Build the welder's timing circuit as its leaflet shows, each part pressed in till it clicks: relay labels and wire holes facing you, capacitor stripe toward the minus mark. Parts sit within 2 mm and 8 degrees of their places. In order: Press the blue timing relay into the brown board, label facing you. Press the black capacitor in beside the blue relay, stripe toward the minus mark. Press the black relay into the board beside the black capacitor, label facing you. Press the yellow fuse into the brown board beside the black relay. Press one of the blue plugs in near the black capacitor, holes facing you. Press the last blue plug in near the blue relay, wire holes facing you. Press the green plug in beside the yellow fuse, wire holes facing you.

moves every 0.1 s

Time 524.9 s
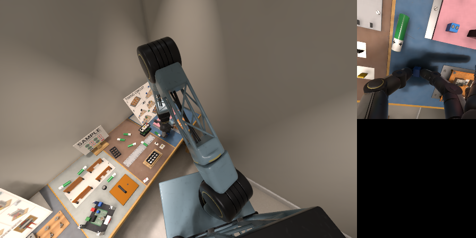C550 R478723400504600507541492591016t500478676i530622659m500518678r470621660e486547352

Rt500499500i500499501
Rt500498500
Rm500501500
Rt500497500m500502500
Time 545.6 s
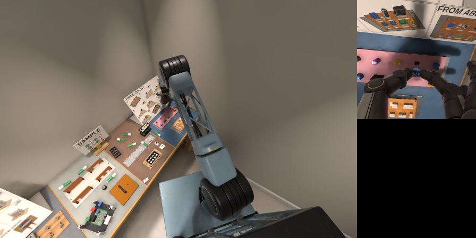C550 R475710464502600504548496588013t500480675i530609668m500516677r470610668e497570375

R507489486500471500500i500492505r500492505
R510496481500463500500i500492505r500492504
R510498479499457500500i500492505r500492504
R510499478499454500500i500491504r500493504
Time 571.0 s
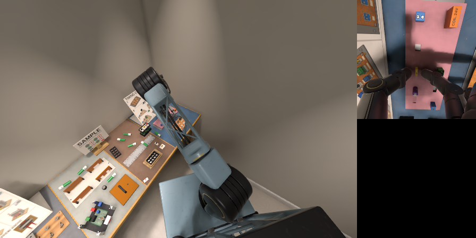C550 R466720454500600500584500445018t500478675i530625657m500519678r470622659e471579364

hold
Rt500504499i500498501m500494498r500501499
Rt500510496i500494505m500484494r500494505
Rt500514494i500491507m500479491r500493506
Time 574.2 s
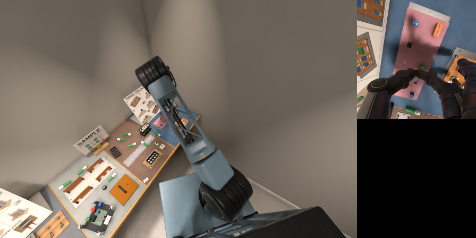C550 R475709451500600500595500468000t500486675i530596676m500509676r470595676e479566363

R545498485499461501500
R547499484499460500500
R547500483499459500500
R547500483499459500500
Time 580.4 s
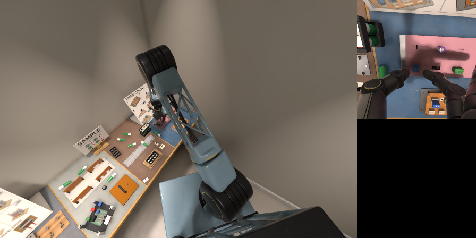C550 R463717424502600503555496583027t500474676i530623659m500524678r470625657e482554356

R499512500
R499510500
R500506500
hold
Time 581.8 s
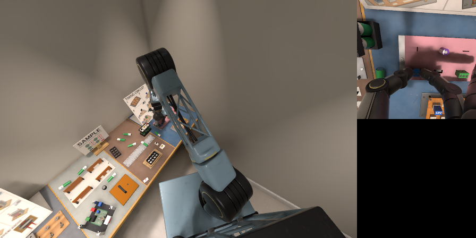C550 R462720424502600503555496583012t500481676i530622659m500517679r470625657e481557358

Rt500507497i500499500m500488495r500495504
Rt500512495i500496504m500481491r500493506
R500498500t500514494i500493506m500479490r500493506
R500487500t500514494i500493505m500479490r500492506
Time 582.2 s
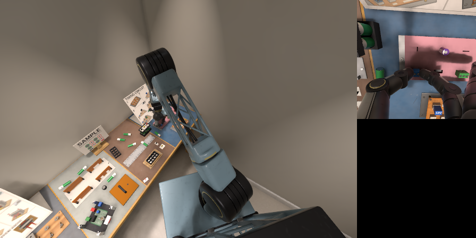C550 R462720424502600503555496583010t500482676i530617664m500515677r470619662e481557358

R501476500i500493505m500479491r500492506
R507472500i500493505r500492506
R515477499i500493505r500492505
R528486499r500492505
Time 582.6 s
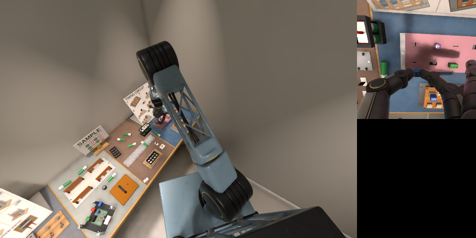C550 R465710424502600504555496583009t500483675i530609670m500515677r470610669e484550354

R538493499i500498501r500492505
R546497498i500501499r500492505
R550499498499500500500
R553500497i500498501r500497502
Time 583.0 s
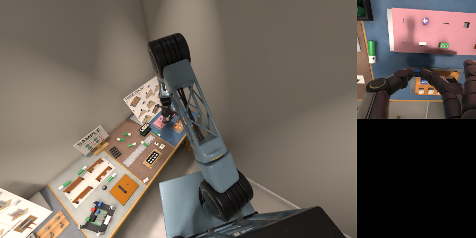C550 R483708423502600503555496583009t500483675i530607671m500515677r470600674e495545356

R552500497
R549499498499500500500i500496502
R543500498i500497502r500501499
R533505498i500497502
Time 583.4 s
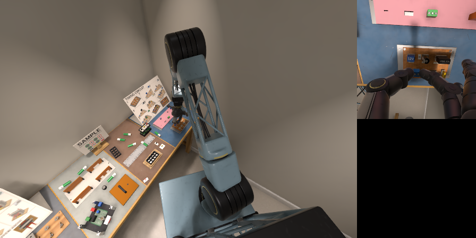C550 R503709422502600502555497583009t500483675i530603673m500515677r470600675e507542359

R521510499
R510515499i500499500r500498500
R504515500
R501510500r500496501
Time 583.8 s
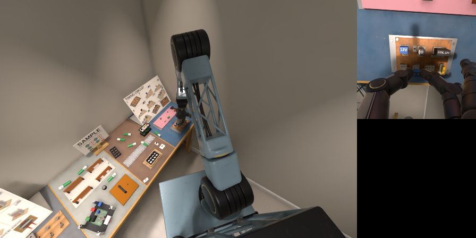C550 R509714421502600502555498583009t500483675i530601674m500515677r470598675e510545363

Ri500498501r500496502
Ri500496502
hold
hold
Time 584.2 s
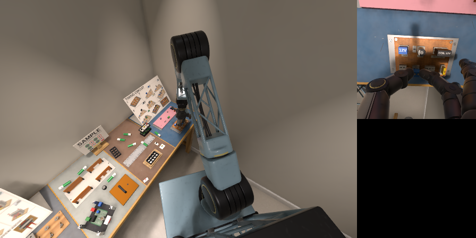C550 R509715422502600502555497583009t500483675i530598675m500515677r470595676e510545363

R500501499501500500500
R499502499502500500500i500498500
R499502499
R500502499i500498501
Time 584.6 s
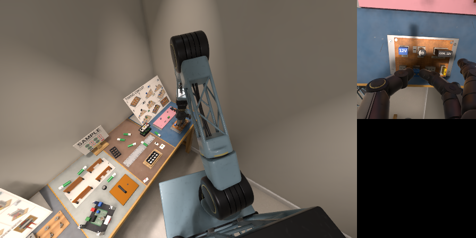C550 R508715421502600504555496583009t500483675i530596676m500515677r470594677e510545363

R500504500
R500505500
R500505500
R500506500
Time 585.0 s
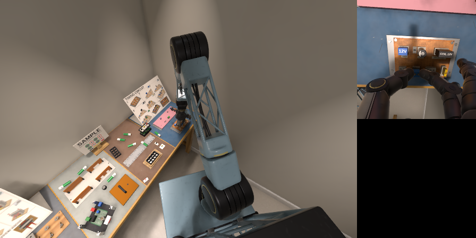C550 R509716421502600504555496583009t500483675i530595676m500515677r470594677e510546364

R500507500
R500508500
R500509499
R500509499
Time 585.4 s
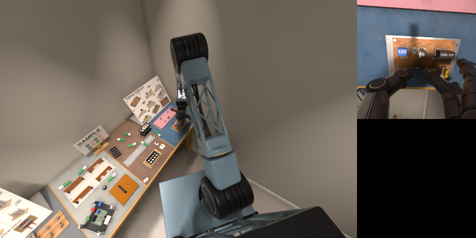C550 R508718422502600504555496583009t500483675i530595676m500515677r470594677e510547365

R500507500
hold
hold
R500503500t500507498m500489496
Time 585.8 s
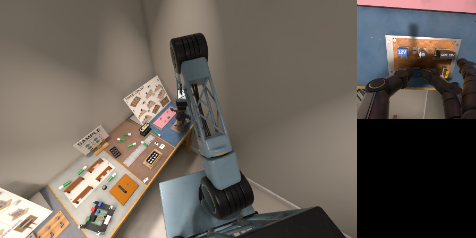C550 R508718422502600504555496583009t500483675i530595676m500515677r470594677e509547365

R500500499t500501500m500499500
R500500500t500499500m500501500
R500499500
R500491500t500499500
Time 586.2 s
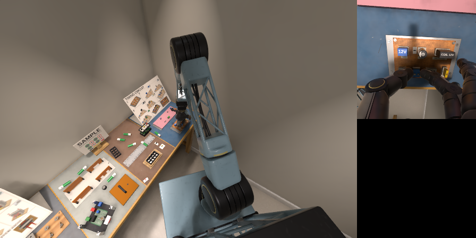C550 R508717421502600504555496583013t500481675i530595676m500517678r470594677e510547364

R500482500500499500500m500501500
R498478504501494500500t500496499m500504499
R497481509500487500500t500496500i500512493m500505500r500513494
R493489515500476500500t500495500i500517491r500519489
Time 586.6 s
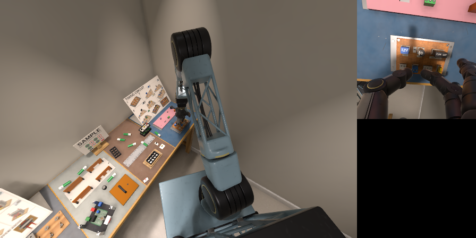C550 R508710423502600504548495588018t500478675i530597676m500520677r470597676e511542361

R491494521500466500500t500497501i500519489m500503501r500522486
R488498525500459500500i500516489r500517487
R487499528500455501500i500512490r500512491
R487501529500454501500t500499500r500507494
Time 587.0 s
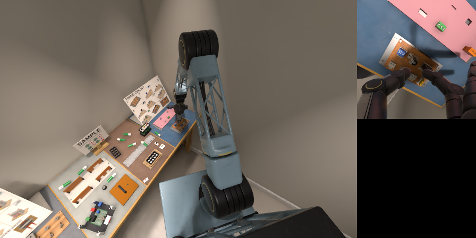C550 R503708433500600504494496600024t500476676i530617663m500522678r470620660e519545365

R488500529500454501500i500508493r500504497
R487500529500453501500i500505496
R487500529500453501500i500505496r500501499
R487500529500454501500i500502498
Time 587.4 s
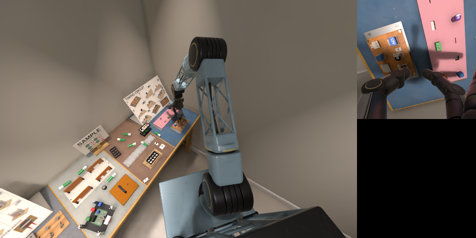C550 R498709444497600502433497574024t500475676i530624658m500522678r470624657e529552373

R486499529501454501500
R486500529501454501500
R487500529501454501500i500503497
R488500530500454501500i500503497
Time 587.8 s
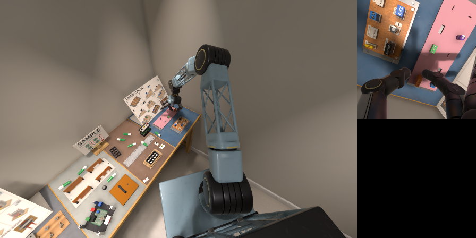C550 R492709456497600500401497516024t500475676i530622659m500522678r470624657e536563381

R487500529501453501500
R487500528501454501500
R487500528501456501500
R487500527501458500500i500504496
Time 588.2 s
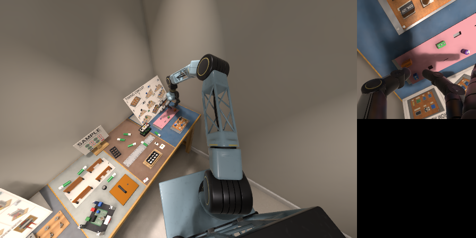C550 R487708468497600498412496452024t500475676i530622659m500522678r470624657e540576388

R488502524501461500500
R490506518501470501500
R494511512501480501500
R498515506501490500500
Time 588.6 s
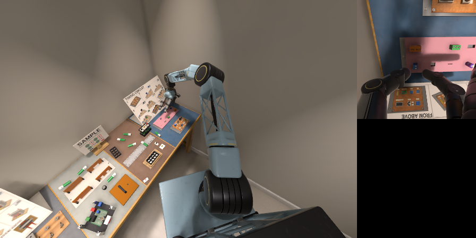C550 R483711476498600497442496419024t500475676i530622659m500522678r470624657e539588392

R498516502
R499511500
hold
hold
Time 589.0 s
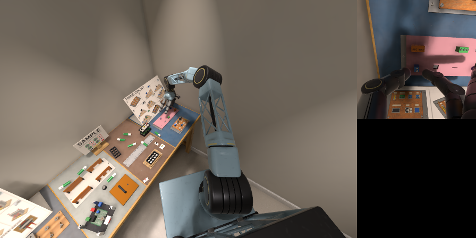C550 R482715476498600497445496417024t500475676i530622659m500522678r470624657e538591393

hold
R500506500500499500500
R499512500500498501500
R499514500
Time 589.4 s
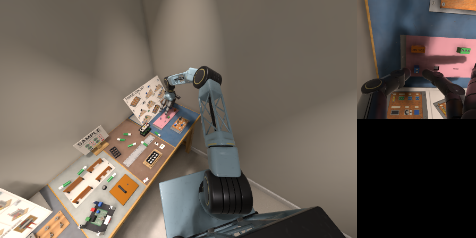C550 R482718476498600497446496416024t500475676i530622659m500522678r470624657e538592393

R500511500
hold
hold
R500500500
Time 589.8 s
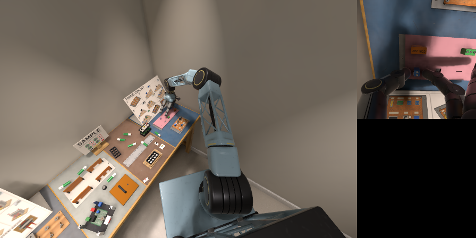C550 R482720476498600497446496416024t500475676i530622659m500522678r470624657e538594394

hold
Rt500501500i500502498m500499500
hold
R500501500t500504499i500501499m500493498r500498502
Rt500501500i500503497m500499500r500501500
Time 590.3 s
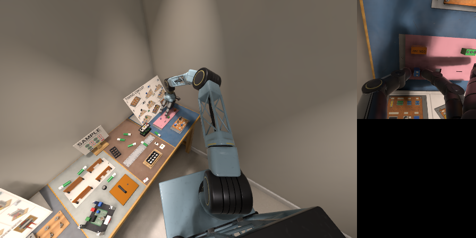C550 R482721477498600497446496416019t500477675i530621661m500519677r470624658e538594394

Rt500501500m500499500
Rt500506499i500502498m500492498r500497503
Rt500511496i500498502m500484494r500493506
Rt500511496i500493505m500484494r500490508
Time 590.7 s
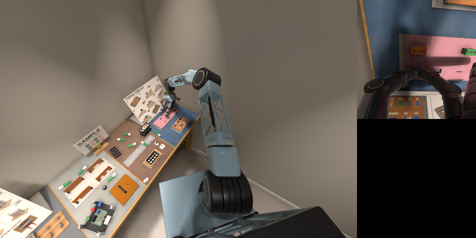C550 R482721477498600497446496416009t500481674i530619662m500513676r470620661e538595394

Rt500511496i500492506m500486494r500491507
R500497500i500493505m500485494r500492506
R500487500t500511497i500492505m500484494r500492505
R501476499500501500500i500492505r500492505
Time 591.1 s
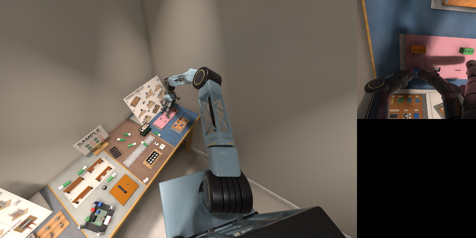C550 R482718476498600497446496416008t500482674i530609669m500513676r470609669e538593393

R503472492500505500500t500511496i500493504m500483493r500493504
R506476483500511500500i500493504r500492504
R510485470499521500500e512463487
R515492459499530500500t500512496i500495503m500482492r500493503e512457483
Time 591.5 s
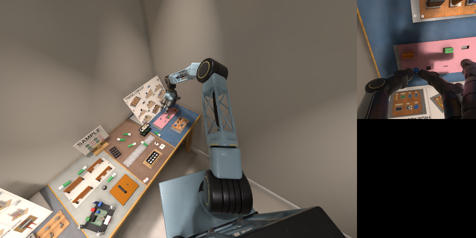C550 R484710470497600498433496426008t500483675i530602673m500513676r470601673e541580389

R518497449499537500500i500496502r500493503e509453479
R520498443499540500500
R520499441499541500500
R521500442498541500500
